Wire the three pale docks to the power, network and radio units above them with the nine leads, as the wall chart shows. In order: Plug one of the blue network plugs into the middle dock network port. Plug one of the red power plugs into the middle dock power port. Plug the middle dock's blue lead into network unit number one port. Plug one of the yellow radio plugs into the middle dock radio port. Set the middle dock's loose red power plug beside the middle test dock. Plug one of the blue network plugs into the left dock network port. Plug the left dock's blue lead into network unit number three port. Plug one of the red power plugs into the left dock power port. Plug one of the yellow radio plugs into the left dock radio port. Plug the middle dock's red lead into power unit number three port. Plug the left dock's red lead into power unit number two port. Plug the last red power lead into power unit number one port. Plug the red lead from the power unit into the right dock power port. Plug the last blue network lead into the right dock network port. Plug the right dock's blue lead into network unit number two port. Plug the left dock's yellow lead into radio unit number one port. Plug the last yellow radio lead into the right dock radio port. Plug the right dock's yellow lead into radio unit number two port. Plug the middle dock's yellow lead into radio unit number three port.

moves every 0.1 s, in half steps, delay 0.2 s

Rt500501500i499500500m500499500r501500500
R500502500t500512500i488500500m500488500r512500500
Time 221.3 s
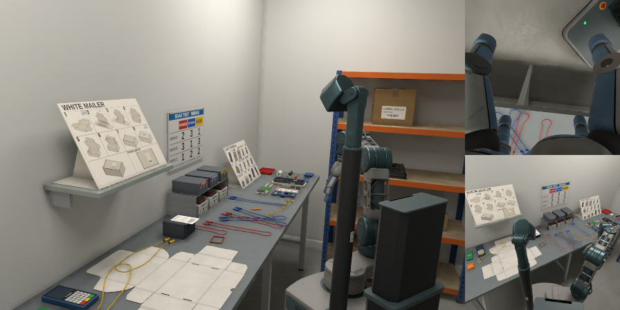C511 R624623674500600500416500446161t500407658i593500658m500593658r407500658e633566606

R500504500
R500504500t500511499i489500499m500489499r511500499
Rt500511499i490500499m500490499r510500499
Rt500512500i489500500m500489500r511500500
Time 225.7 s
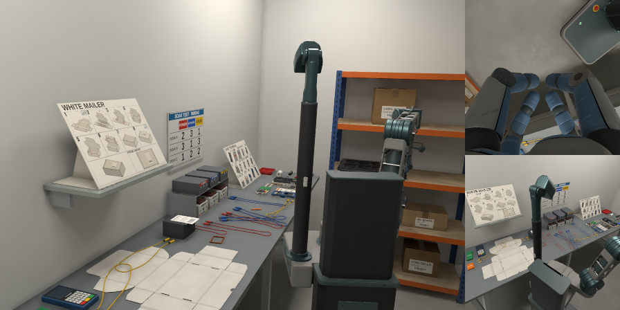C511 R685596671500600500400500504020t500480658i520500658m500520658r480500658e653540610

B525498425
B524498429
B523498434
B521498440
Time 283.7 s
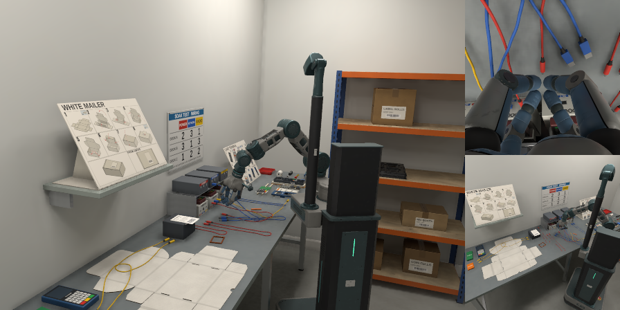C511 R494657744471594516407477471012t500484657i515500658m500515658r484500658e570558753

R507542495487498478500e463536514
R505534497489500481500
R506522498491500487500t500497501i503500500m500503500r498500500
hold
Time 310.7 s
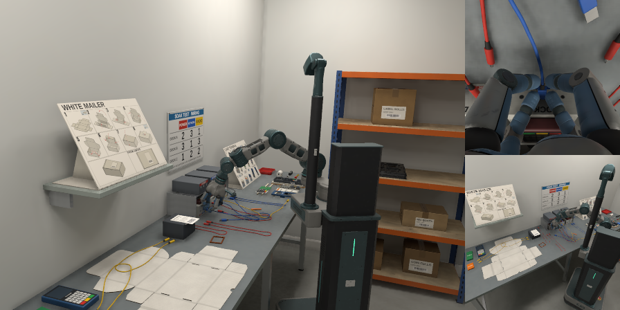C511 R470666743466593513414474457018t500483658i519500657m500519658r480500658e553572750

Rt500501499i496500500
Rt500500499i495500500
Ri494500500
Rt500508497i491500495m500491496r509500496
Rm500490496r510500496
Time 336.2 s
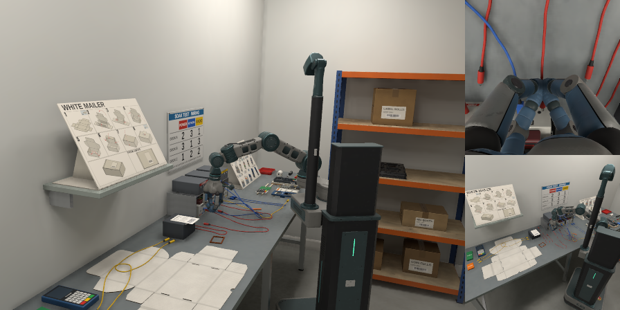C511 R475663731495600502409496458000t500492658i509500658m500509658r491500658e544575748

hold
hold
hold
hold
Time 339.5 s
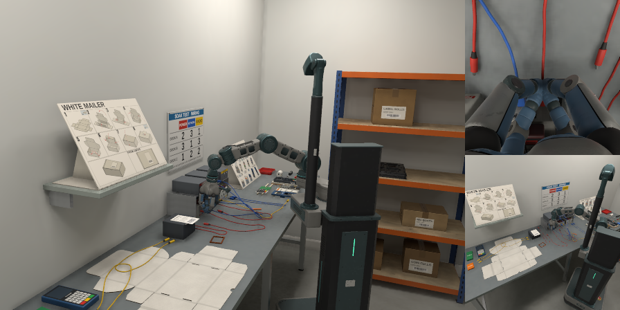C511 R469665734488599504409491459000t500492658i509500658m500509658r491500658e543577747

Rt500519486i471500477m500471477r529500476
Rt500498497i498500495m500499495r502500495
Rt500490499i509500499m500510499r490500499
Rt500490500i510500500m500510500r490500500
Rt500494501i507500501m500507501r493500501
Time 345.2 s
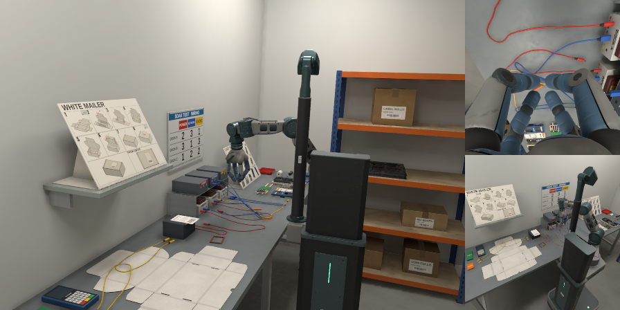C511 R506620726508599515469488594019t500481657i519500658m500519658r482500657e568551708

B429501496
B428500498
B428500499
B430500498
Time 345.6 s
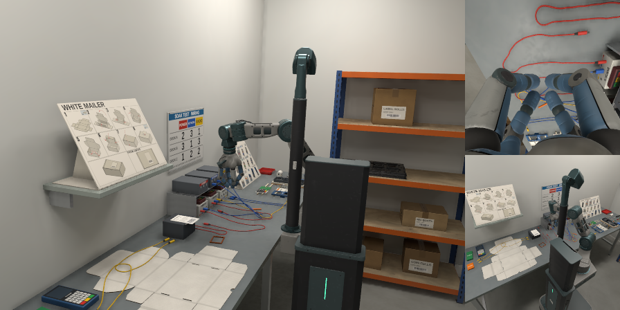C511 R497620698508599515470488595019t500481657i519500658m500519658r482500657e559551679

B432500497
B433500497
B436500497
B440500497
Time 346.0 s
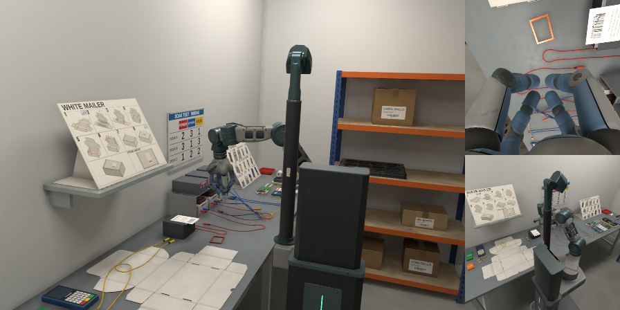C511 R488620669508599515471488595019t500481657i519500658m500519658r482500657e550551650

B444500497
B448500497
B453500498
B458500498
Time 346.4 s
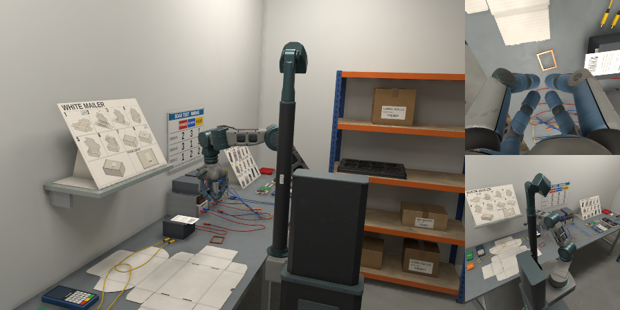C511 R480620645508599515471488595019t500481657i519500658m500519658r482500657e541551625

B464500498
B470500499
B476500499
B483500499
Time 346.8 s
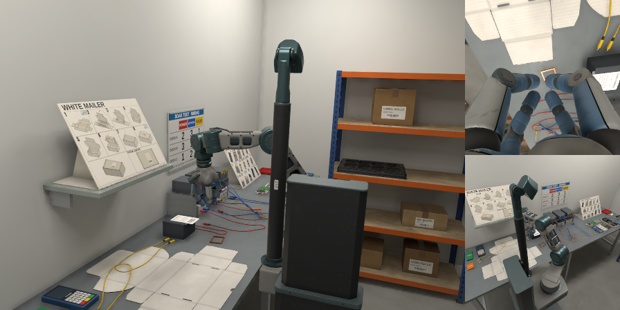C511 R474620629508599515472488595019t500481657i519500658m500519658r482500657e535551607

B489500500
hold
hold
hold
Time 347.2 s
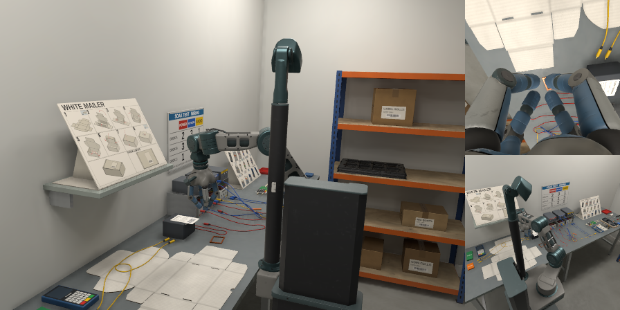C511 R472620623508599515472488595019t500481657i519500658m500519658r482500657e533551600

hold
hold
hold
hold
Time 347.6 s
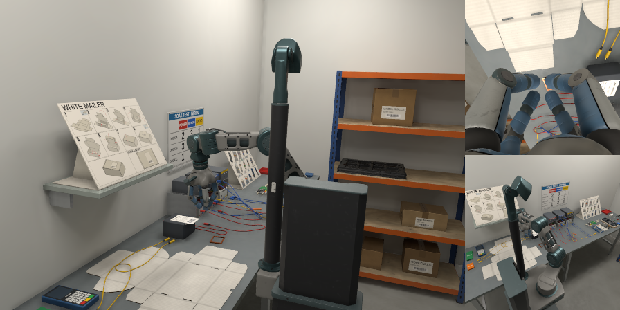C511 R472620623508599515472488595019t500481657i519500658m500519658r482500657e532551600

R489512508504500502500
R474528518507502507500
R458544530512502511500
R446556538518504515500
R435568543522504517500
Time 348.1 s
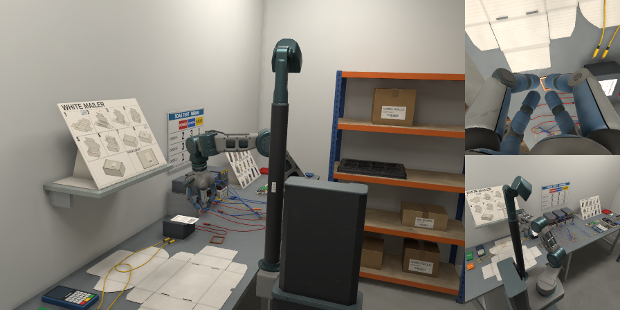C511 R469623625506598517473485595019t500481657i519500658m500519658r482500657e531553600

R427576549524504520500
R423580554525504522500
R424578551525506522500
R430572547521506519500
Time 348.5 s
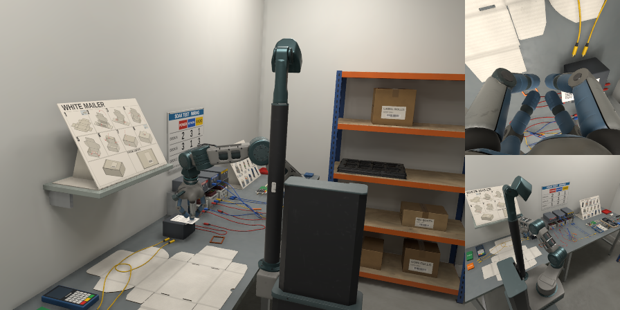C511 R456637634497595531478469593019t500481657i519500658m500519658r482500657e524561601

R438562541520504518500
R453548533516504516500
R466536524512502511500
R480518514507500507500
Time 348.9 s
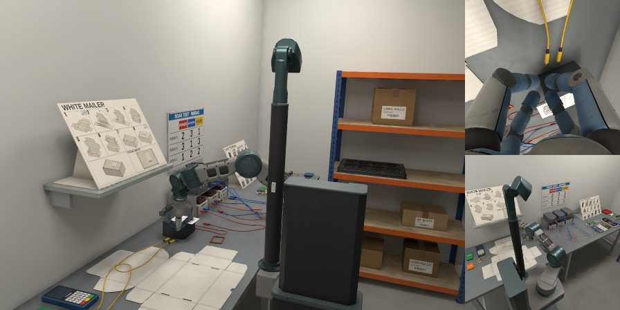C511 R441652645487588546487453587019t500481657i519500658m500519658r482500657e513573601

R493506505
hold
hold
R493518505490500497500
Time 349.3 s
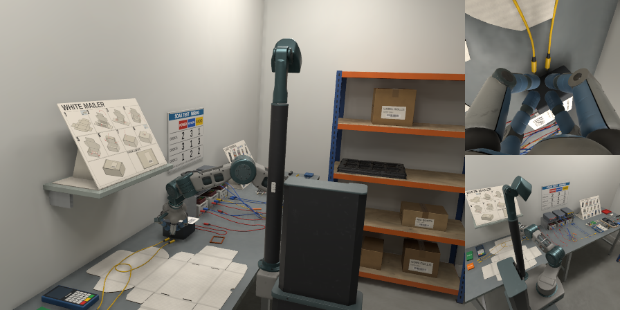C511 R436657648484585551491447585019t500481657i519500658m500519658r482500657e510578601

R487536509481502494500
R483548514477502495500
R481548511475500496500
R489538508480500497500
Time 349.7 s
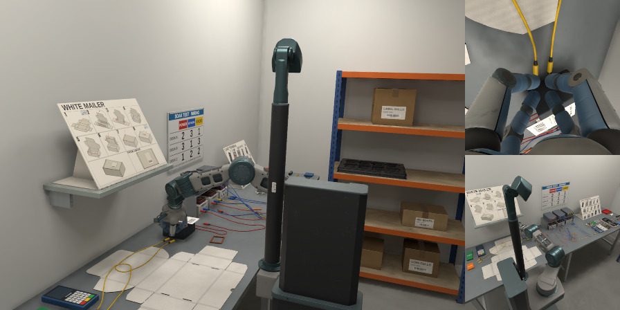C511 R435660649486588545490453588019t500481657i519500658m500519658r482500657e508580603

R495528506489500498500
R498522501496500501500e499518508
R500520500t500504500i495500500m500495500r505500500e505516504
Re501510502
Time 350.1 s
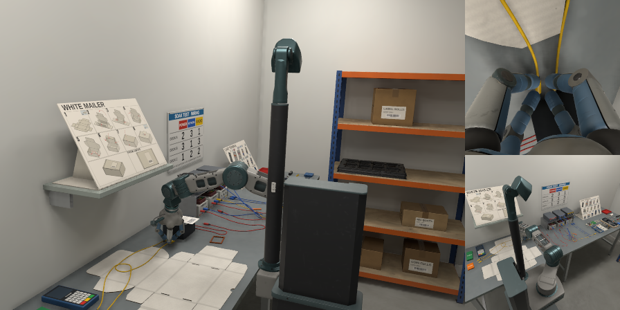C511 R432669651489594533489466593019t500481657i519500658m500519658r482500657e504586609

R500504500t500504501i494500500m500495500r505500500
Rt500504501i494500500m500495500r505500500
Rt500504501i494500500m500495500r505500500
Rt500505500i494500500m500494500r506500500
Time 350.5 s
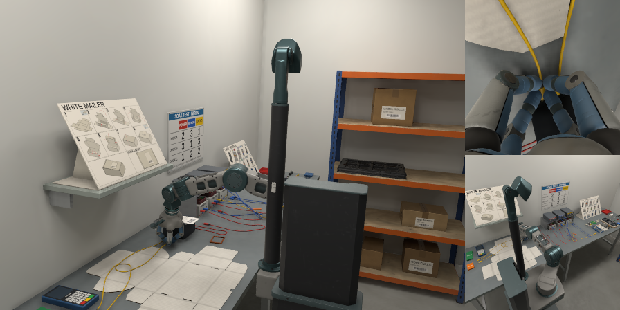C511 R432672650488594533490466594009t500486657i514500658m500514658r486500658e504588609

Rt500506499i498500499m500499499r501500499
R501502502t500507499
Rt500508498
Ri497500499m500497499r503500499
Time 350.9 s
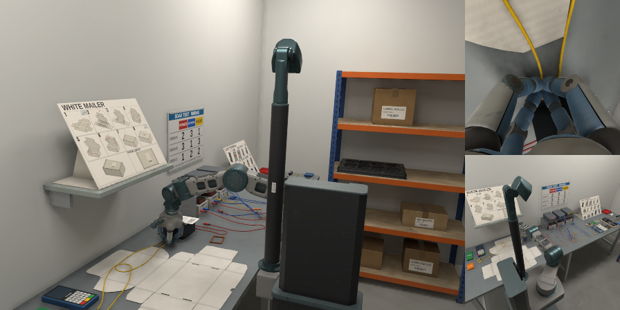C511 R432672650488594533490466594004t500490659i511500659m500512659r488500659e504588609

R503502500t500507495i489500495m500489495r511500495
R514502495t500507495r512500495
R525502490t500507496i489500495m500489495
R533502484i490500495
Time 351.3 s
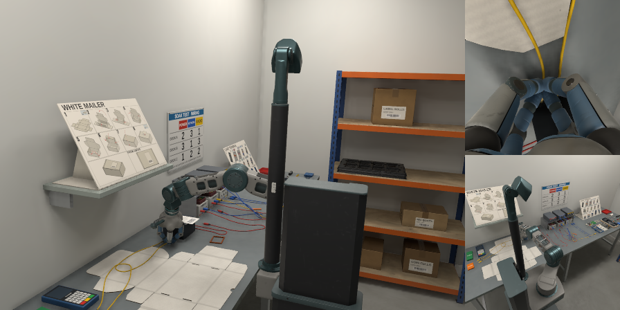C511 R432672650488594533490466593001t500493659i510500658m500512658r487500659e504588609

R533504484
R534504486t500508496i489500494m500490495r511500494
R534504486m500491496r511500495
R534504486t500509495i487500493m500490495r512500494
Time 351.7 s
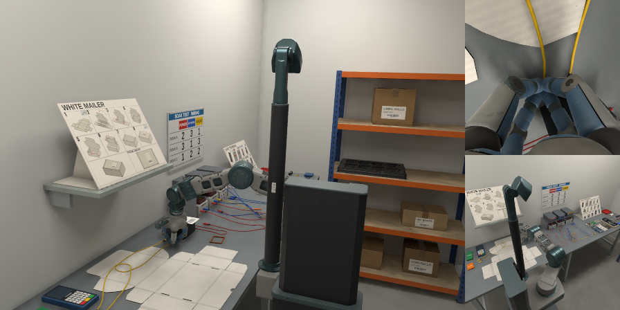C511 R438671648487594533490466593000t500492659i511500659m500511658r488500658e509585609

R534504486t500508496i488500494m500491496r510500495
R534502486t500506497i491500496m500495497r507500496
R533500484
R530500484t500508496i488500494m500491496r511500495
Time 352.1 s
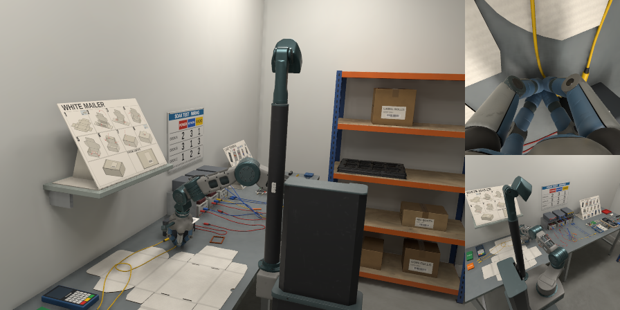C511 R445672645488594533490466593000t500492659i511500659m500510658r488500659e515581608

R530500484t500509495i486500493m500490495r512500494
R531500485t500510495i485500492m500489494r514500493
R531498485t500511494i484500491m500488493r515500492
R530500486i483500491m500487493r516500492
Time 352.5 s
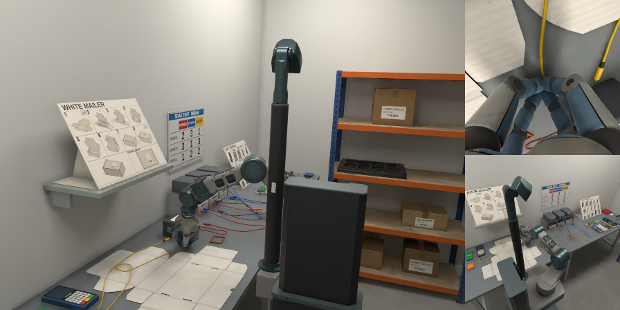C511 R451672641488594533490466593000t500492659i511500659m500510658r488500659e521578606

R526500489i483500490r516500491
R515500494t500506496i488500493m500492495r511500494
Rt500497498i499500497m500502498r501500497
R500500500t500491499i506500499m500508500r494500499
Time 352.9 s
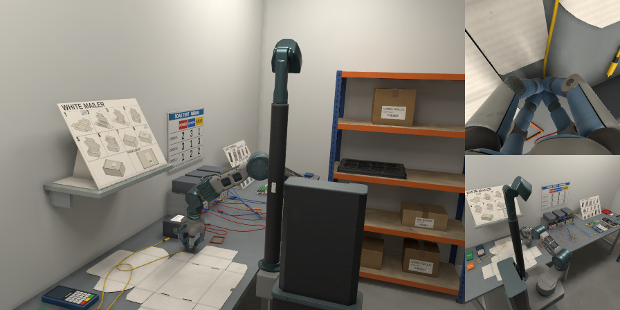C511 R458672639488594533490466593000t500492659i511500659m500509657r489500658e526575605

Rt500491500i507500499m500508501r494500500
Rm500506501r495500500
Rt500497500
hold
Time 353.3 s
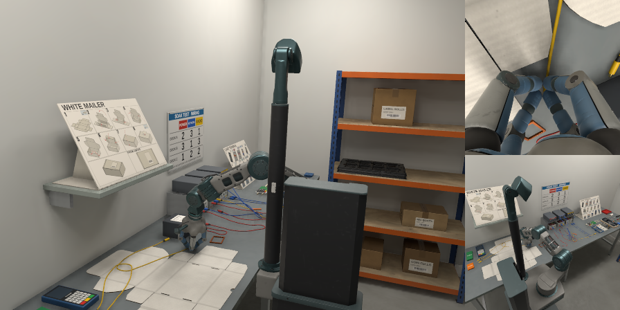C511 R458672638488594533490466593012t500484657i516500658m500515657r484500657e526574605

R500498500t500498500
R500484500
R500468500500502497500e503492498
R500450500504504488500e483492490
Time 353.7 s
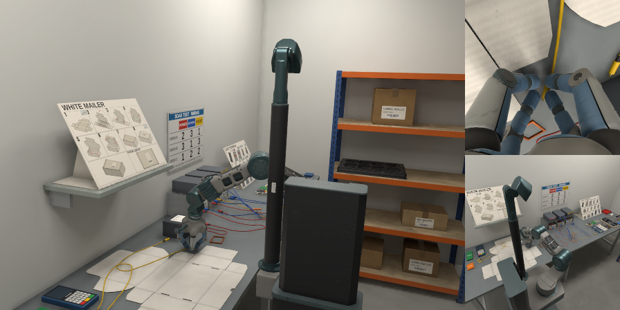C511 R458671638488594533490466594017t500482657i519500657m500518657r482500657e526574605

R497444500507504478500
R493448500507504475500
R496460501505504477500
R497478500504504485500
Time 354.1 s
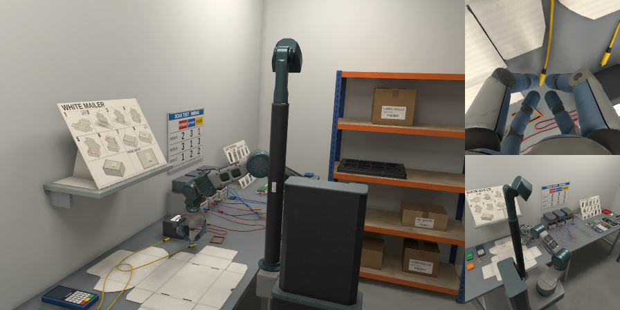C511 R458662638496594535489465593018t500481657i519500657m500518657r481500657e523572603

R499492498
hold
hold
R494516502488506501500
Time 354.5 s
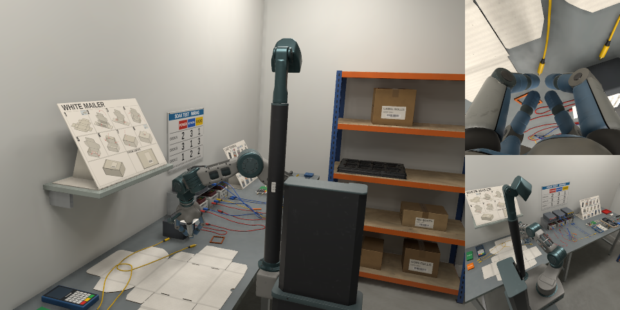C511 R458657638507593537487464592018t500481657i519500657m500518657r481500657e516572601

R488530504477514502500
R485536510473518504500
R485536506472518505500
R486536505472518505500
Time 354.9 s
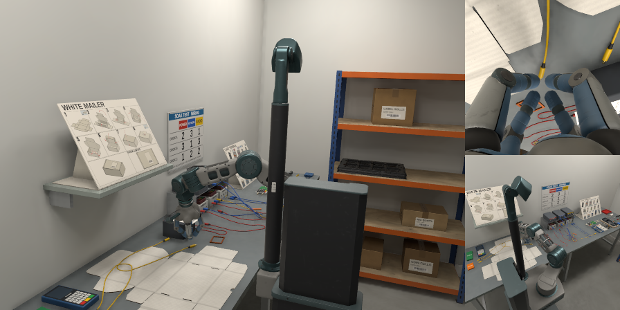C511 R456660639508595529492471595018t500481657i519500657m500518657r481500657e514574604

R489536508475518506500
R493532507483512504500
R497526502491506504500
R497522500495502503500
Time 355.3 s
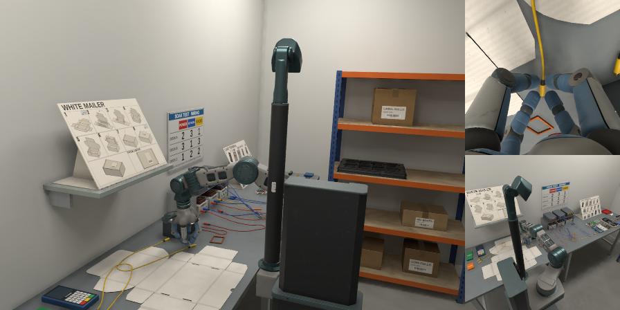C511 R453668639508599510505489599018t500481657i519500657m500518657r481500657e514582613

R501520502
R501512502
hold
Rt500500501
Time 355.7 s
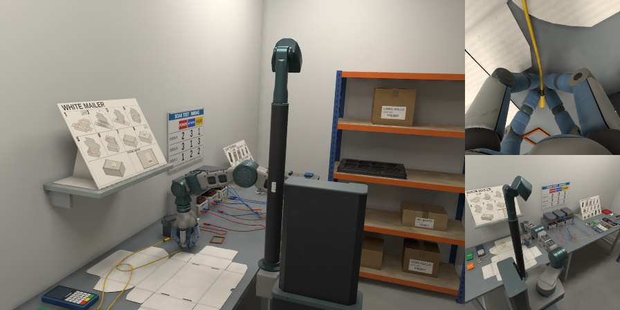C511 R453672639507600506508494599018t500481657i518500657m500518657r481500657e514586616

hold
hold
R501502502
R501498502t500505500i496500500m500495500r505500500e502506499
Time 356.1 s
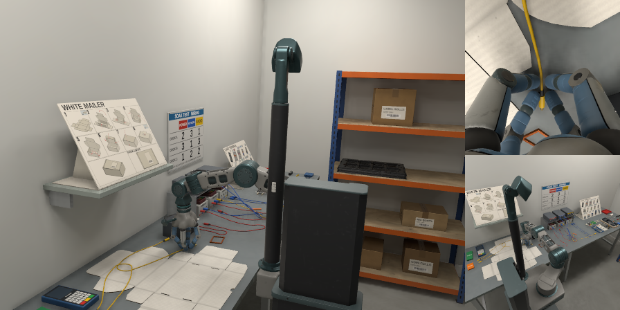C511 R453672639506600506508494600017t500482657i518500657m500518657r481500657e514586616

R501496502
Rt500506500i495500500m500495500r505500500
Rt500505500i496500500m500495500r505500500
Rt500505500i496500500m500495500r505500500
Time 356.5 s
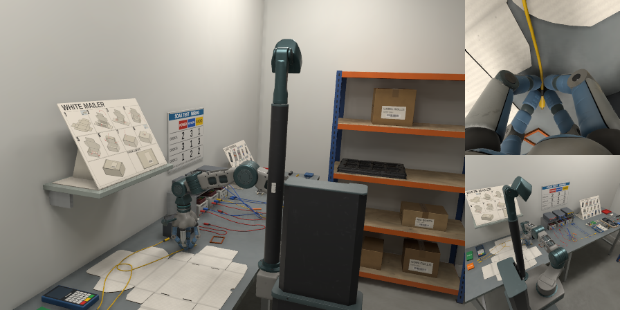C511 R453672640507600505508494599011t500486658i516500657m500515657r485500658e514586616

Rt500506500i495500500m500495500r506500500
Rt500507499i495500499m500494499r506500499
Rt500508499i494500499m500493499r508500499
Rt500508498i493500499m500492499r509500498
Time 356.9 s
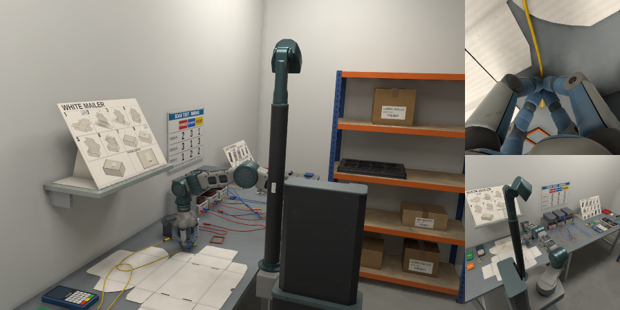C511 R453672640507600506508494599003t500490659i513500658m500511658r488500659e514586616

Ri492500499m500492499r510500498
Ri490500498m500492498
Rt500508496i492500496r508500496
Rt500523486i471500481m500471481r530500480
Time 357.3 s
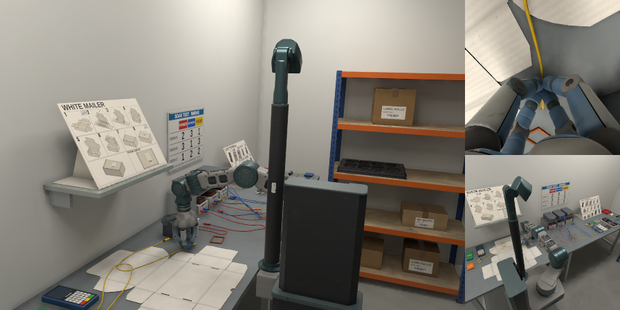C511 R453672639507600506508494599000t500491661i512500660m500509660r489500661e514586616

Rt500536474i454500460m500453459r548500459
Rt500544463i445500442m500445440r556500440
hold
hold
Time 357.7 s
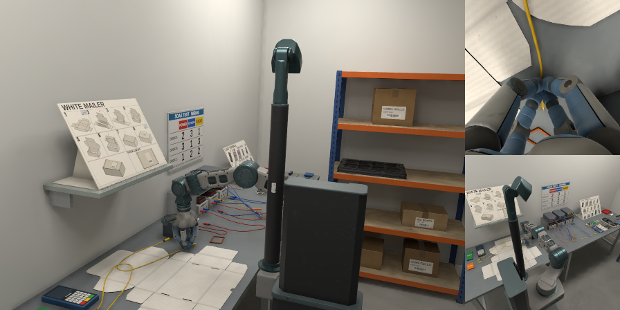C511 R453672640507600506508494599000t500492660i510500660m500507660r491500660e514586616

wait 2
Rt500542465i447500445m500447443r554500443
Rt500538471i452500455m500451453r550500453
R502496499t500533476i457500464m500456462r545500462
R503482498t500528482i464500473m500463472r538500472
R506470498t500525484i468500477m500467476r534500476
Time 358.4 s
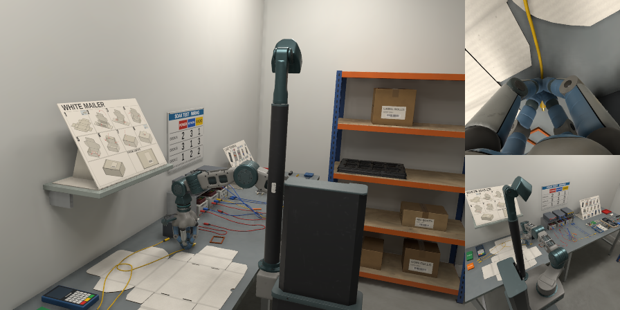C511 R453672640507600506508494599000t500492660i510500660m500507660r491500660e514586616

R508464497t500527483i465500475m500465474r536500474
R508470497t500531479i460500469m500460467r541500467
Rt500534476i455500463m500455461r546500461
R500496500t500537471i452500456m500452454r550500454
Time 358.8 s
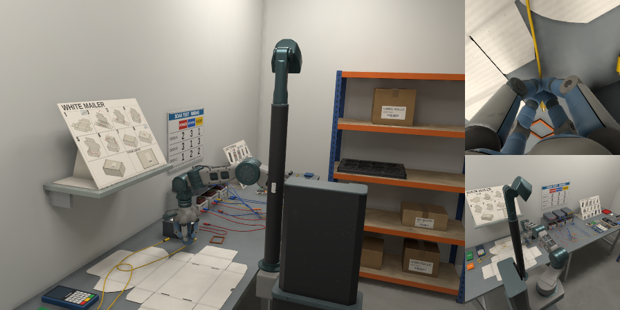C511 R454666639506600506508494599000t500492660i510500660m500507660r491500660e516583615

Rt500540467i449500449m500449447r553500447
Rt500543463i446500443m500446440r555500440
Rt500542464
hold
Rt500542464
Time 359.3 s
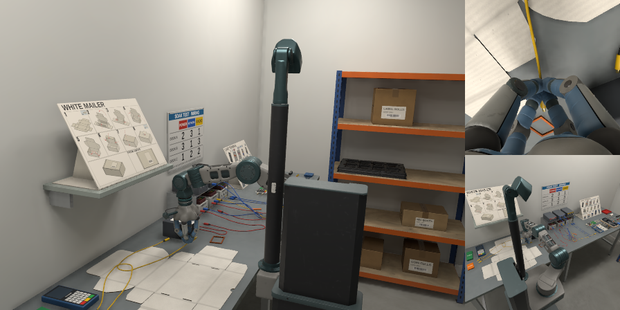C511 R454665639507600506508494599000t500493660i510500659m500507660r491500660e516582615

hold
hold
hold
hold
hold
